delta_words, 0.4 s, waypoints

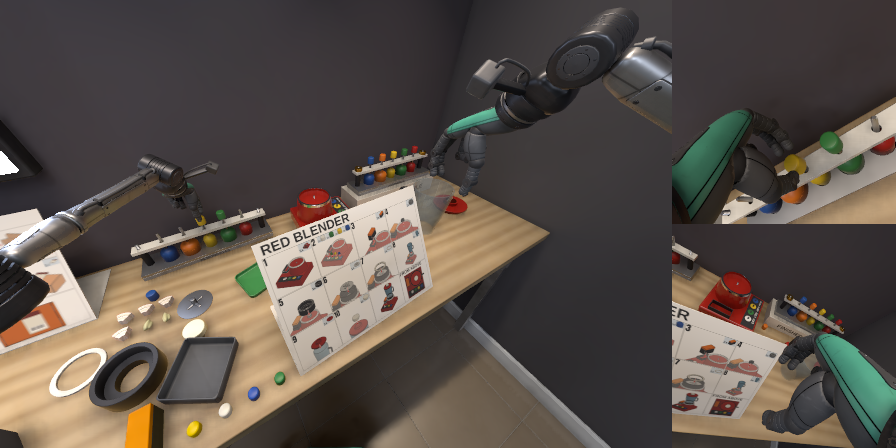R 218 202 386, -1 100 -1, -26 1 97, 63, tips 15 7 125, 24 85 125, 6 85 125, -10 40 66, -22 39 59. L -431 418 563, 1 100 1, 53 0 -85, 26, tips 15 -26 124, 24 -68 125, 6 -67 125, -10 -41 62, -22 -39 56. Base. Head 0 36. Camera 568, 0 63 78, 100 0 0

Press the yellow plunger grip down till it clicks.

R right 0 open 1t500500500i500500500m500500500r500500500l500500500 L left 3 up 7 away 3 tipaway 0 close 1t500499500i500501500m500500500r500500504l500500503 B500500500 E499499
